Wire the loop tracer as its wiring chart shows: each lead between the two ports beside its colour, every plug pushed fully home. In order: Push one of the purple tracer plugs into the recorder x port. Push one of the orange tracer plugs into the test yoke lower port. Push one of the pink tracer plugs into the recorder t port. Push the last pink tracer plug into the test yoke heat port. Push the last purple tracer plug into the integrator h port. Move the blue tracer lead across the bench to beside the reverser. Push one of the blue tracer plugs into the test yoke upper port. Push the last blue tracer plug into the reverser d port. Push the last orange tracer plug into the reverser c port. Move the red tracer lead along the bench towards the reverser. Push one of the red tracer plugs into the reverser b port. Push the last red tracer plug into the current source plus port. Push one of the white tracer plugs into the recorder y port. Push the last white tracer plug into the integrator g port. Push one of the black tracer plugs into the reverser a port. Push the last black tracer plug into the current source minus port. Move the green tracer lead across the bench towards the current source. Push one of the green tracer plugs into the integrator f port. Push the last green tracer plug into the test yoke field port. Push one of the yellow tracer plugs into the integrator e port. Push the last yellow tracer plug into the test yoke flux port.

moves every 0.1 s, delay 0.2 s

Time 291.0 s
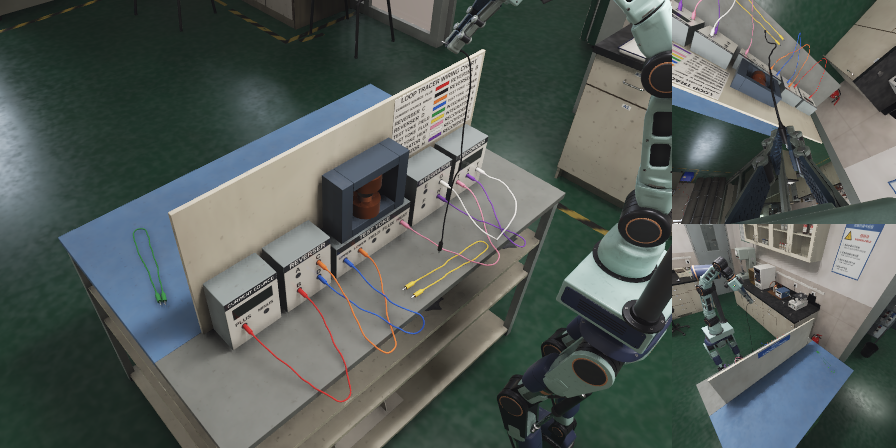C545 R563641521446584497506500400011e660640492

R492499486499502500500
R494499489500502501500
R495500492500502501500
R496500495500502501500
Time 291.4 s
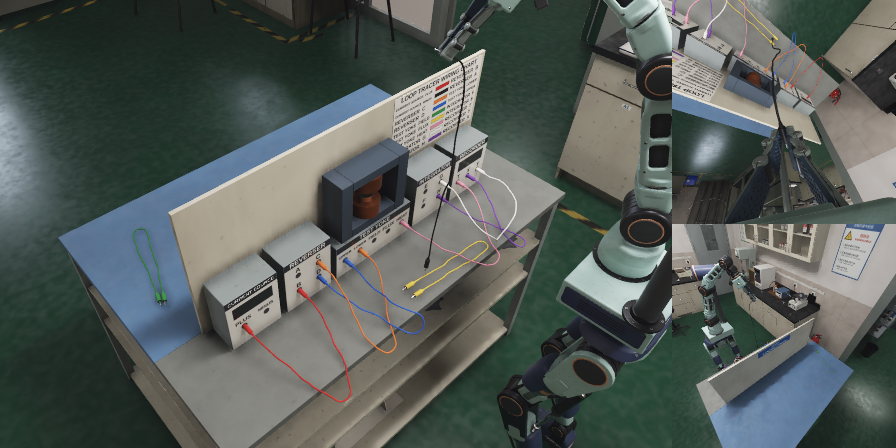C545 R559641513447585498503500400011e656641491

R498500498500501501500
R499500499500501501500
hold
R500500500
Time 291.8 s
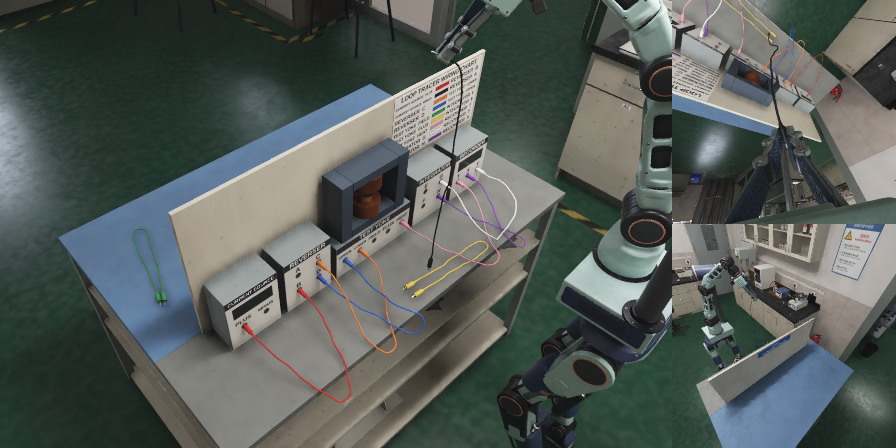C545 R557641512446584500500500400011e657640489

hold
hold
hold
hold
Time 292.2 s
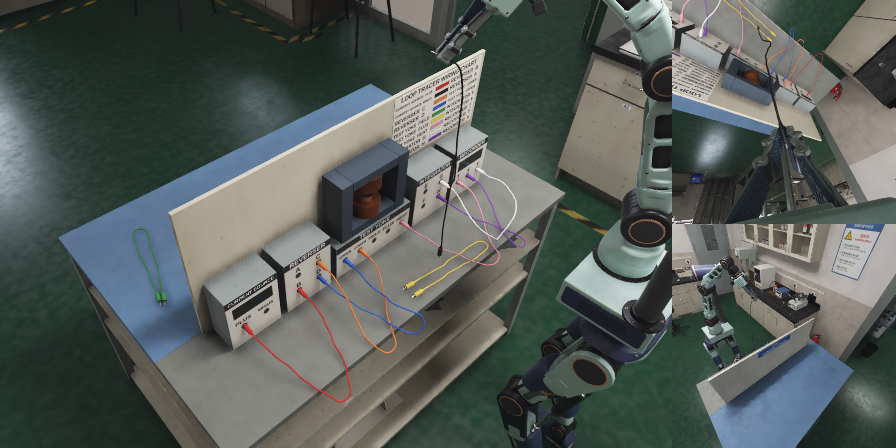C545 R557641511446584500500500400011e658640489

B500502500
B500505500
B501508500
B501511500
